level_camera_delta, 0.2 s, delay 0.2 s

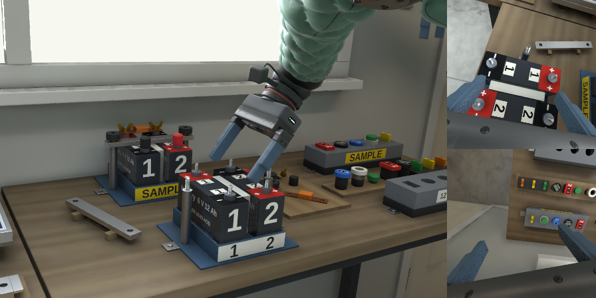R 524 57 1305, 0 100 0, -63 0 -78, 110. L 37 269 816, -53 78 -33, -53 0 85, 107. Base. Camera 400, 2 29 96, 100 -6 0

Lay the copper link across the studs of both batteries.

R501500501 L559490563517474479439 B500500500
